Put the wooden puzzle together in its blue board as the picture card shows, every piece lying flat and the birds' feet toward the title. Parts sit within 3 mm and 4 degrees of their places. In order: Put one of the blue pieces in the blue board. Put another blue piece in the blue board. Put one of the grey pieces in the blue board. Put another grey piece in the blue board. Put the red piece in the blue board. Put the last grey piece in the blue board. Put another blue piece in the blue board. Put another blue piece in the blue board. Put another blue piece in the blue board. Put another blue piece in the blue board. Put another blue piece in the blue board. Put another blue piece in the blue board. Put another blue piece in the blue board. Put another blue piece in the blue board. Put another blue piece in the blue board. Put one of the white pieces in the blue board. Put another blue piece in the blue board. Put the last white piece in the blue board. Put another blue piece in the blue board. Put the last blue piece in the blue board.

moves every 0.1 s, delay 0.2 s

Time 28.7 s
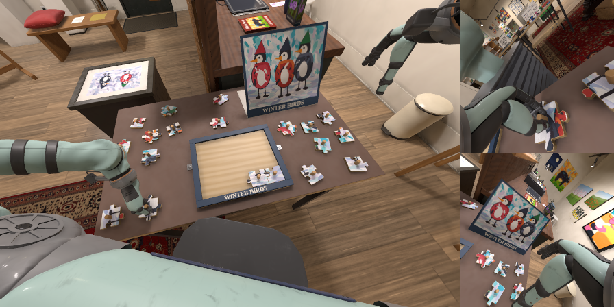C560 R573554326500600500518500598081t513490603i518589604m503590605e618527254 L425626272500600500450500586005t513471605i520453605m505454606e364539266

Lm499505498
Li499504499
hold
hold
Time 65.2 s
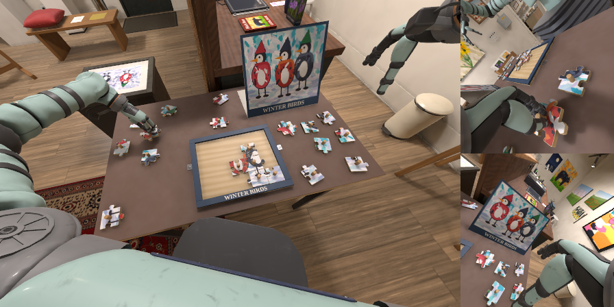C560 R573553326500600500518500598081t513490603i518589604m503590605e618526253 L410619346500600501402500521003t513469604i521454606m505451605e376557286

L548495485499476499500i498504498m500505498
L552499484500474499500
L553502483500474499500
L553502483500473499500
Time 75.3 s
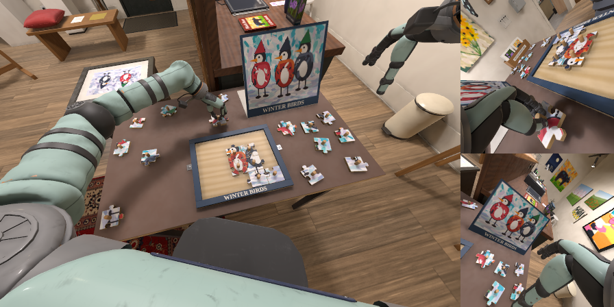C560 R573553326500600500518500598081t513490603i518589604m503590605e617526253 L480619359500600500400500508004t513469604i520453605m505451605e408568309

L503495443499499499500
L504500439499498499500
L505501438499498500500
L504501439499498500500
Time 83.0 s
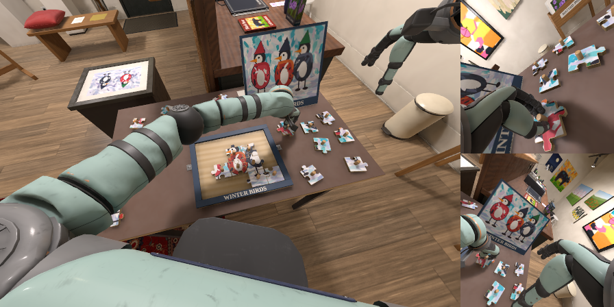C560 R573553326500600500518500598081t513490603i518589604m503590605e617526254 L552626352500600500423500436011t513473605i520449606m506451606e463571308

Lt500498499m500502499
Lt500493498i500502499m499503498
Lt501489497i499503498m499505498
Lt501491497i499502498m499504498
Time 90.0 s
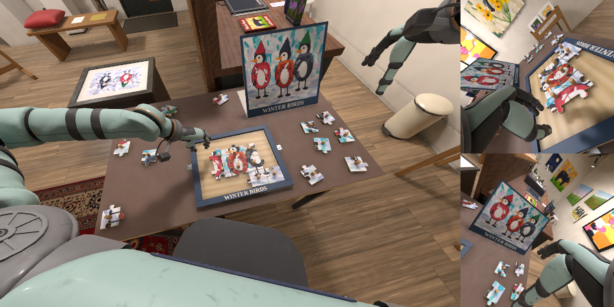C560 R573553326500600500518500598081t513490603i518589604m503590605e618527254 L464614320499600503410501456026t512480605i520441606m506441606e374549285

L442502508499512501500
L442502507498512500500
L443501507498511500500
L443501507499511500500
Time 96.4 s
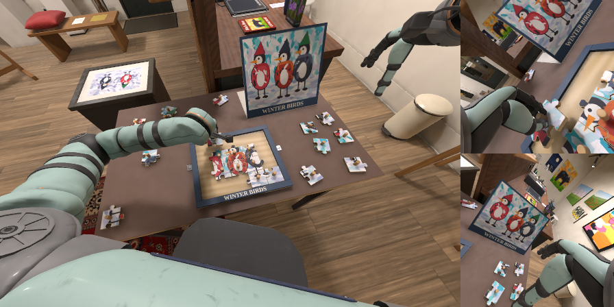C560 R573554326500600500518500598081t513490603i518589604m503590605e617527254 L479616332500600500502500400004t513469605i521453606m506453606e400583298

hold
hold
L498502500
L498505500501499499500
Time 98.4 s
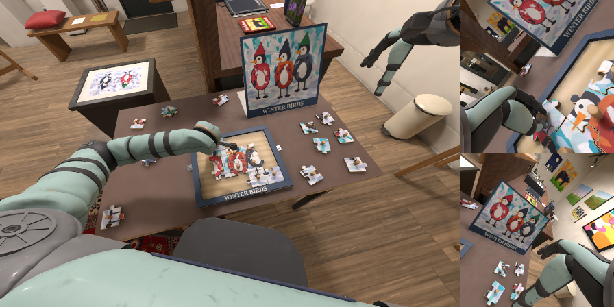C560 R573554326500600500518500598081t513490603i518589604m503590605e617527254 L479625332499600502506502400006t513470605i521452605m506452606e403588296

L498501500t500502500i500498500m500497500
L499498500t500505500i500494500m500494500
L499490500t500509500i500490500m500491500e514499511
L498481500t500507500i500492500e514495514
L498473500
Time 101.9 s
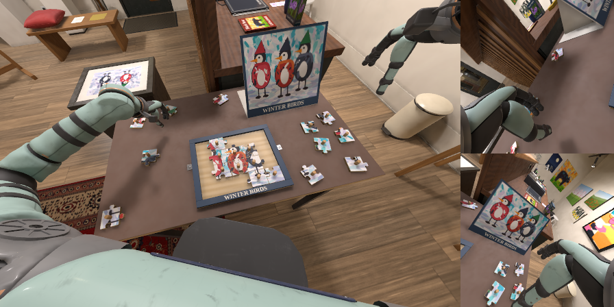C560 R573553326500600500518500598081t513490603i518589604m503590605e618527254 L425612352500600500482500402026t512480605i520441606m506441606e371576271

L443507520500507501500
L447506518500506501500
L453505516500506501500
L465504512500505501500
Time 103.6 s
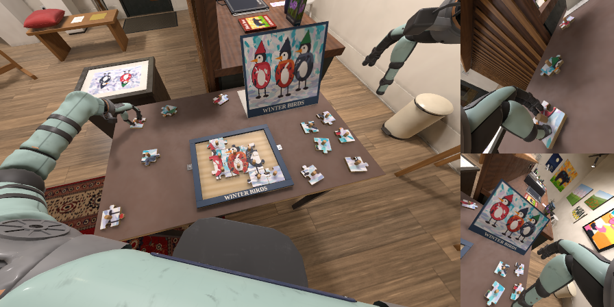C560 R573553326500600500518500598081t513490603i518589604m503590605e618527253 L387626365500600500466500406026t512480605i520441606m506441606e373579271

Lt500496500i500503500m500504500
Lt500493500i500506500m500506500
Lm500506500
Lt500494500i500506500m500506500
Lt500495500i500506500m500506500
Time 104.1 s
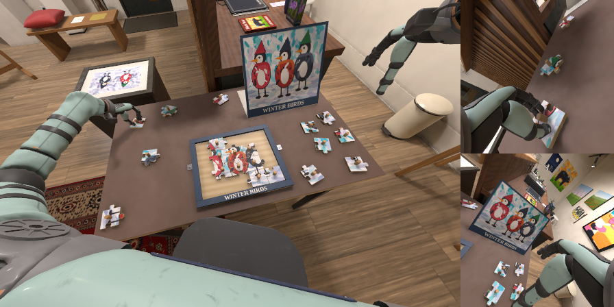C560 R573553326500600500518500598081t513490603i518589604m503590605e618527253 L387626365500600500466500406020t512477605i520444606m506444606e373579272

Lt500495500i500506500m500506500
Lt500494500i500506500m500506500
Lt500498499i500502499m500502499
Lt501494498i499503499m499503498
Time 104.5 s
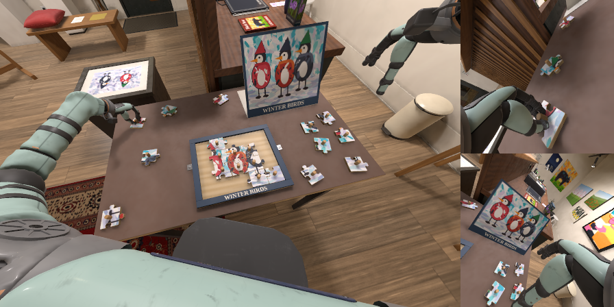C560 R573553326500600500518500598081t513490603i518589604m503590605e618527254 L387626365500600500466500406007t512471605i520451606m506452606e373579272

Lt501489496i499504498m499504497
Lt501488496i499505498
Li499506498m500505498
Li499507498
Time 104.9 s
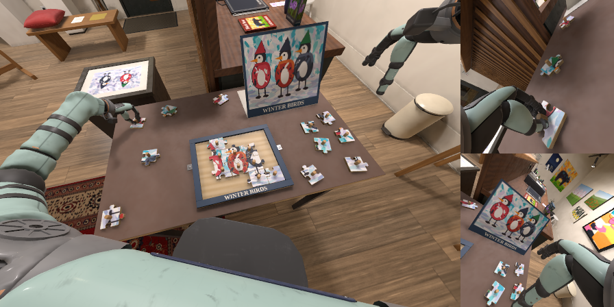C560 R573553326500600500518500598081t513490603i518589604m503590605e618527254 L387626365500600500466500406005t512470605i520452606m505453605e373579272

hold
hold
L498500500
L498498500
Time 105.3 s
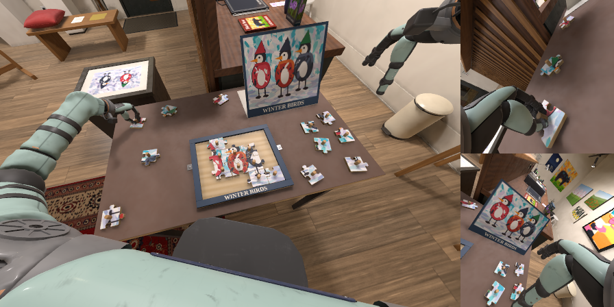C560 R573553326500600500518500598081t513490603i518589604m503590605e618527254 L387626365500600500466500406003t512469604i521452606m505454605e373579272

L498494500
L499489500e497494500
L506481496500504500500
L515476490500508500500
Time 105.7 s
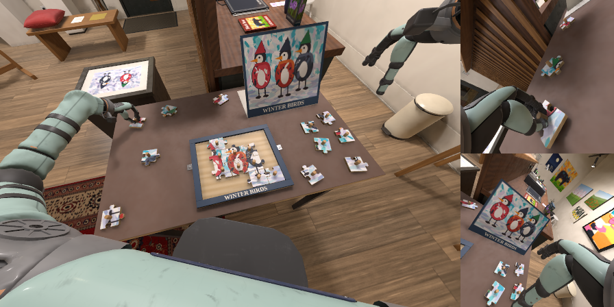C560 R573553326500600500518500598081t513490603i518589604m503590605e618527253 L387625365500600500466500406003t512469604i521452606m505454605e373578271

L526480482500513499500
L536487476500518499500
L544494472500521499500
L548500469499523499500
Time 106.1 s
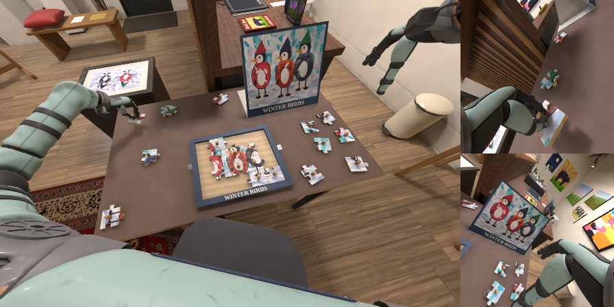C560 R573553326500600500518500598081t513490603i518589604m503590605e618527253 L394615360500600500455500410003t512469604i521452606m505454605e370574268

L548502468499524499500
L549501468499524499500
L549502468499523499500t502490497i498507497m500503499e506506509
L549502468499523499500e509509512
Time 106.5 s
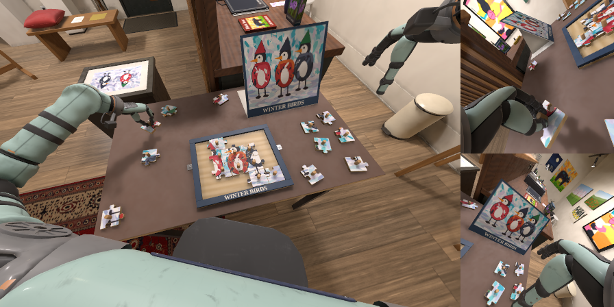C560 R573553326500600500518500598081t513490603i518589604m503590605e618527254 L415614348499600501428500430003t512469604i521452606m505454605e368574265

L549501468500524499500
L549501468500524499500
L549501467499524499500
L548501468499524499500
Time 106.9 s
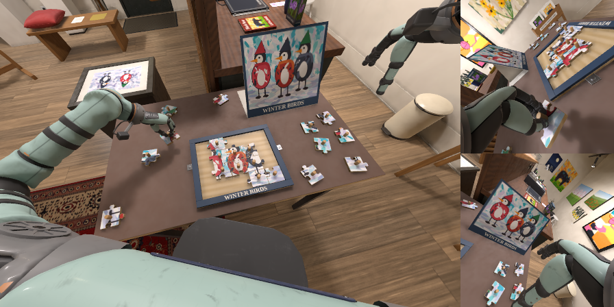C560 R573553326500600500518500598081t513490603i518589604m503590605e618527254 L437614334499600501409500459003t513469604i521452606m506454605e370577267

L545501471499522499500e526514531
L539501474500519499500e527515529
L528503481500514499500e524512523
L516507488499509499500
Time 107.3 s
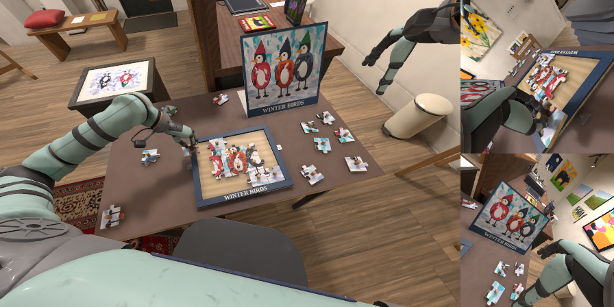C560 R573553326500600500518500598081t513490603i518589604m503590605e618527254 L459614321499600500400499493003t513469604i521452606m506454605e377581276

L506515494
L500520498
L499513500
L499505500
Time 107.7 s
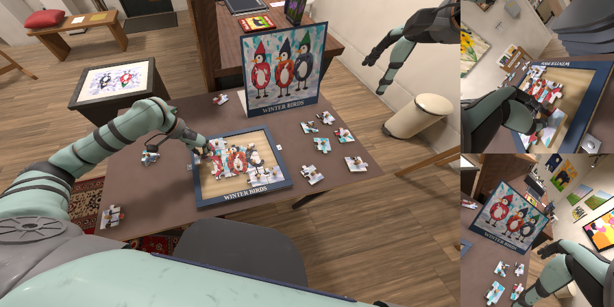C560 R573554326500600500518500598081t513490603i518589604m503590605e617527254 L468617315500600500400500508003t513469604i521452606m506454605e382586279

L498502499
hold
L498501500501500500500
L498503500501499498500i497508497
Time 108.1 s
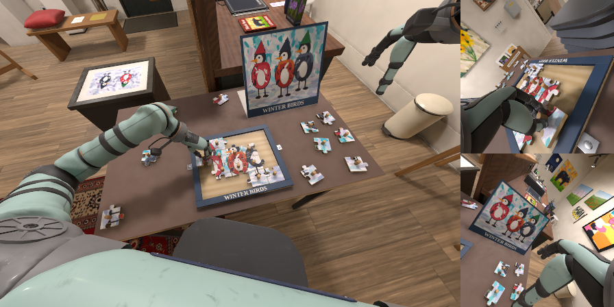C560 R573553326500600500518500598081t513490603i518589604m503590605e618527254 L468620315500600500400500508003t513469604i521452606m506454605e382588278

L498505500502498497500
L498506500501498498500
L498505499
L498505499
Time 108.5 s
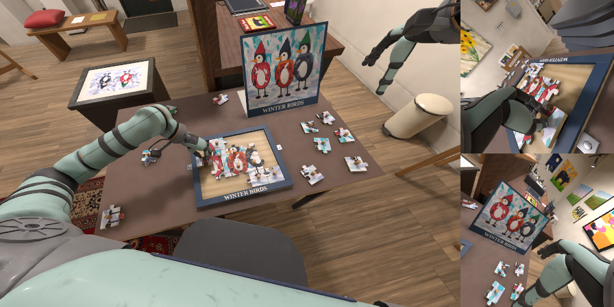C560 R573553326500600500518500598081t513490603i518589604m503590605e618527254 L468621315502600502400502506003t513469605i520452606m505454605e382589276

L499506500
L499507500
L498508500
hold
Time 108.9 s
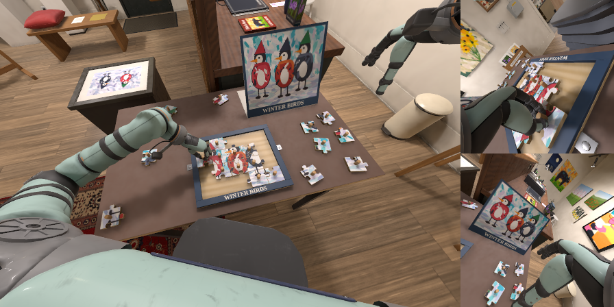C560 R573553326500600501518499598081t513490603i518589604m503590605e618527254 L468623315503600501400503505003t513469605i520452605m505454605e382590276

hold
hold
hold
hold
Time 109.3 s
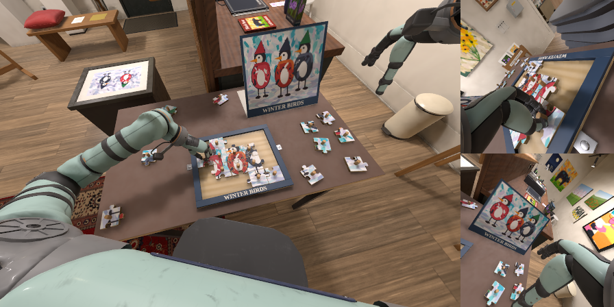C560 R573554326500600500518500598081t513490603i518589604m503590605e617527254 L468624315503600501400503505003t512469604i520452606m505453606e382590275

R497501499500500501500
R493502499499501504500 L498502499
R489503499499502509500e506503487
R484505498498502514500e507503485
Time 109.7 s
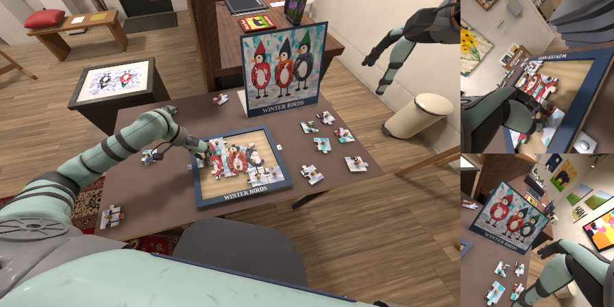C560 R573554326499600501518500598081t513490603i518589604m503590605e618527254 L468624315503600501400503505004t512469604i520452606m505453606e382591275

R479505497497504519500e507505486
R474504496495506524500e508506485
R470501495493507529500e508507485
R467497495491510534500e508509486
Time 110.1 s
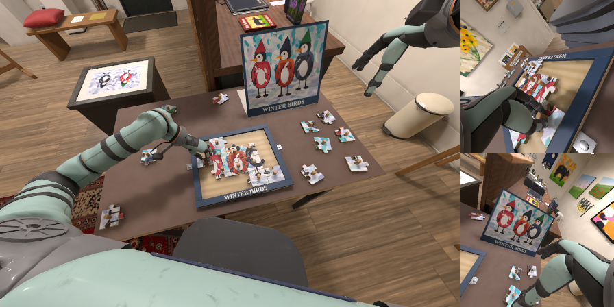C560 R566555325479598498521507597081t513490603i518589604m503590605e618527253 L468624315503600501400503505004t512469605i520452606m505453606e382590275

R465492495488513539500e508507483
R465486496485516543500e508506483
R468479499481519548500e508508482
R473470504477522552500e507507482
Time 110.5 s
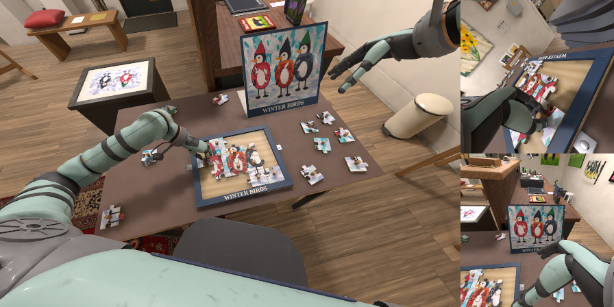C560 R551553323434574492526533591081t513490603i518589604m503590605e619529251 L468624315503600501400503505004t512469605i520452606m505453606e382591275

R482465509472525555500e508509484
R493462516467526558500e508509483 Le508501509
R507463523464527560500e508508483
R521469530460528561500e508510484
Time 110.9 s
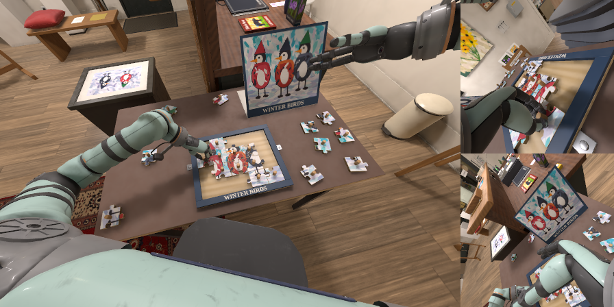C560 R539539325400506507509576564081t513490603i518589604m503590605e621532249 L468625315503600501400503505004t512469605i520452606m505453606e382591275

R533477534458528563500e507510484 Le506502509
R544490535456529564500e507511485
R553504533456529564500
R557519526457529564500
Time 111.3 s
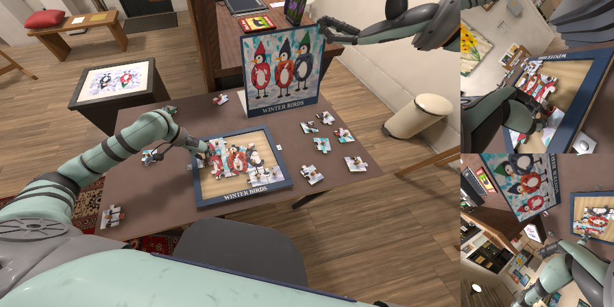C560 R550523339442446561446581520081t513490603i518589604m503590605e622532246 L468625315503600501400503505004t512469605i520452606m505453606e382590275

R558534519458530564500
R553545510461531561500
R547552500464532557500
R540555491466532554500
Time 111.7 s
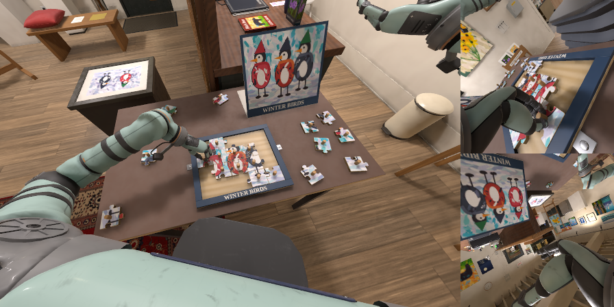C560 R579532352521486597403512522081t513490603i518589604m503590605e624534242 L468624315503600501400503505004t512469605i520452606m505453606e382590275

R531555484469532549500
R523553478472532543500
R515548473474530538500
R508542472476527533500e503501489
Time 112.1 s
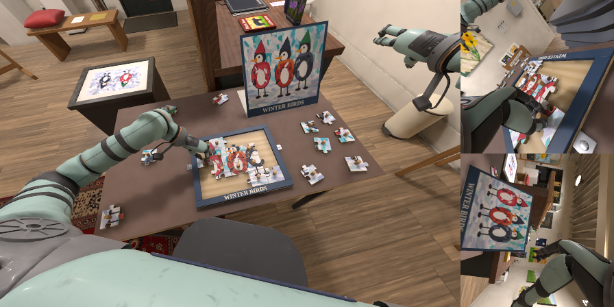C560 R598558348542562567438466571081t513490603i518589604m503590605e625537239 L468624315503600501400503505004t512469605i520452606m505453606e382590275

R504535472479525527500e502503490
R501528474482522522500e503502491
R498522478484518517500
R497516482487513512500
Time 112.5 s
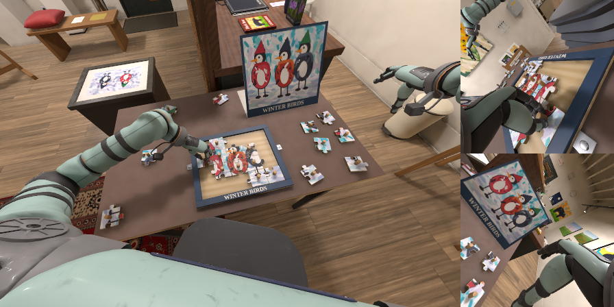C560 R603578335519595523491478597081t513490603i518589604m503590605e625538236 L468624315503600501400503505004t512469605i520452606m505453606e382590275

R497511487491510509500
R497506492495506505500
hold
R497501499499500500500
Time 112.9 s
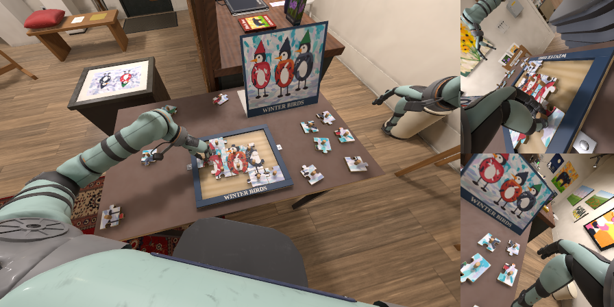C560 R603586326501600502515498599081t513490603i518589604m503590605e626538235 L468624315503600501400503505004t512469605i520452606m505453606e382590275

hold
hold
hold
hold
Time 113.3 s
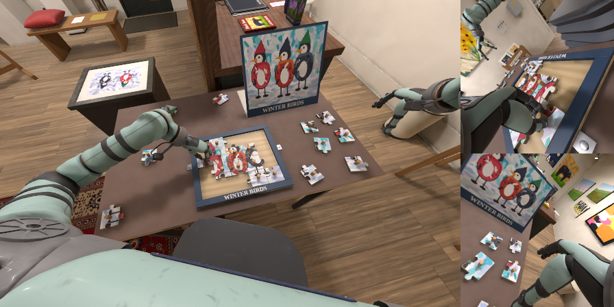C560 R603587325500600500517500599081t513490603i518589604m503590605e626538235 L468624315503600501400503505004t512469605i520452606m505453606e382590275

R496500499
R495500499
R495500499
hold
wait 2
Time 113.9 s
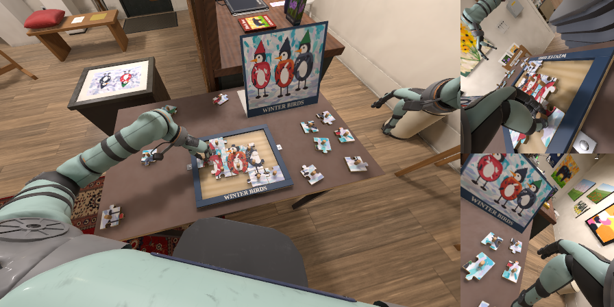C560 R602587325500600500517500599081t513490603i518589604m503590605e626538235 L468624315503600501400503505004t512469605i520452606m505453606e382590275

hold
Ri501500500
Ri502500500m501500500
Rm502500500
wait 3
Lt501491497
Rt500502501i500495501m500498500 Lt501493498i499507498m500503499
Rt500507501i500490501m500492500 L498501499500499500500t500497499i500503499m500501499
Rt500512501i500486501m500488500 Lt500501500i500499500m500499500
Rt500511501i500488500m500488500 Lt500501500
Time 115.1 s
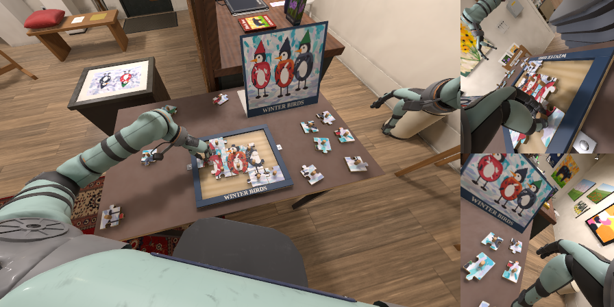C560 R602587325500600500517500599081t513490604i520585605m505588605e626538235 L468624315503600501400503505004t512469605i520452606m505453606e382590275

Rt500509500i500489500m500488500 L498501500t500502500i499498500m500498500
Rt500505499i500489500m500488500 Lt500502500i499498500m500497500
R497501500t500504498i500489500m500488500 L498499499t500505500i500495500m500493500
R494504503500496500500t500508500i500495500m500488500 L498491499t501509500i500490499m500489500
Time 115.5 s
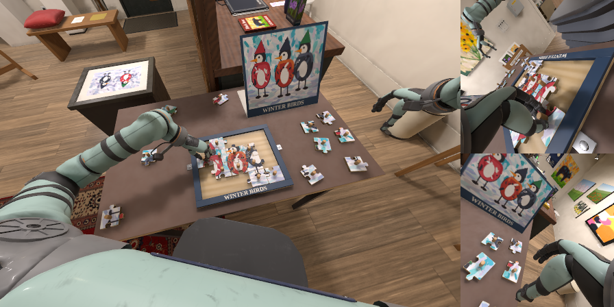C560 R602587325500600500517500599055t513504606i520570606m505573605e626538235 L468624315503600501400502504008t512471605i520449606m505452606e382590275

R491507507500490500500t500511500i500495500m500495500 L498482500i500493500m500492500e506494514
R486513512500483500500t500511500m500496500 L492479501500498500500i500496500
R481519517500476500500t500501499i500497499 L484480501500495500500
R477522520500471500500t501510498i500492498m500492498 L472487502500491500500
